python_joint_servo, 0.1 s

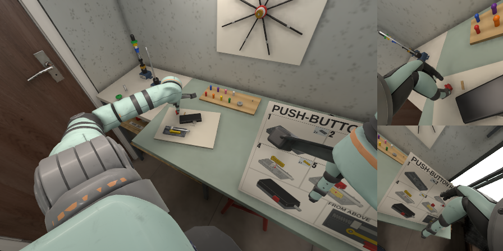R joints 125 36 -78 128 -133 112 -97, 341 31 294, 0 0 -100, 100 0 0, 81, tips 13 -10 103, 18 89 104, 3 90 105. L joints -4 66 7 105 59 -98 108, 390 579 46, 0 0 -100, -40 -91 0, 15, tips 13 -20 104, 13 -59 105, 5 -37 63. Torso joints 225. Camera 119 67 566, 35 56 -75, 77 -63 -11
right.servo_j([2.187, 0.632, -1.364, 2.227, -2.330, 1.946, -1.699])
right.gripper.move(0.081)
right.move_thumb(0.013, -0.010, 0.103)
right.move_index(0.018, 0.089, 0.104)
right.move_middle(0.003, 0.090, 0.105)
left.servo_j([-0.062, 1.145, 0.114, 1.827, 1.033, -1.708, 1.892])
left.gripper.move(0.015)
left.move_thumb(0.013, -0.020, 0.104)
left.move_index(0.013, -0.059, 0.105)
left.move_middle(0.005, -0.037, 0.063)
torso.move(0.225)

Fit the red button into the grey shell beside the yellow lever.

left.servo_j([-0.063, 1.142, 0.110, 1.827, 1.027, -1.705, 1.891])
left.move_middle(0.005, -0.037, 0.062)
